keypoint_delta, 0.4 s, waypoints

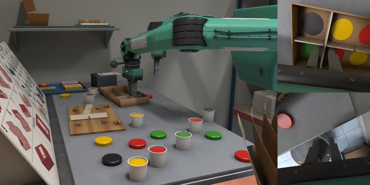R 87 228 1353, 0 100 0, -4 0 100, 24. L -28 295 1167, 0 100 0, -44 0 90, 22. Base. Camera 332, 0 23 97, 100 0 0

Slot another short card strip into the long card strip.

R500500500 L501484500488500523511500476 B500500500
